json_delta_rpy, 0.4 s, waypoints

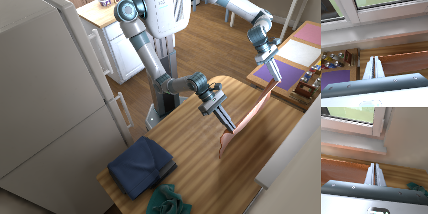R 765 -101 1080, 75 19 -63, 25 -97 0, 6. L 664 300 1082, 63 16 -76, 25 -97 0, 6. Base. Camera 1108 -550 1882, -60 23 -76, 49 86 -12

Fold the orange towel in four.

{"right": {"position": {"x": -14.7, "y": -3.9, "z": -35.2}, "rotation": {"roll": -0.1, "pitch": 0.0, "yaw": 0.0}, "grip": 0.06}, "left": {"position": {"x": -14.6, "y": -3.8, "z": -35.7}, "rotation": {"roll": 0.1, "pitch": 0.0, "yaw": 0.0}, "grip": 0.06}}
